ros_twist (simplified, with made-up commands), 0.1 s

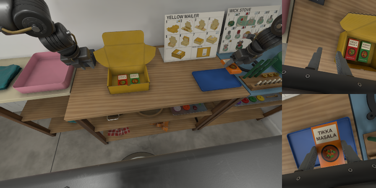R 565 -619 119, 30 -1 -95, -3 -100 0, 60. L 596 194 181, 38 -9 -92, -1 -100 9, 35. Base. Head -8 55. Camera 121 -11 569, 57 -8 -82, -14 -99 0

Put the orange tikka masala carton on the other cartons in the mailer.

right_twist: {linear: {x: 0.024, y: 0.300, z: 0.002}, angular: {x: -0.01, y: -0.02, z: 0.04}}
right_gripper: {position: 0.055}
left_twist: {linear: {x: 0.000, y: 0.000, z: 0.000}, angular: {x: 0.00, y: 0.00, z: 0.00}}
left_gripper: {position: 0.035}
cmd_vel: {linear: {x: 0.000, y: 0.000}, angular: {z: 0.00}}
head: {pan: 0.00, tilt: 0.00}
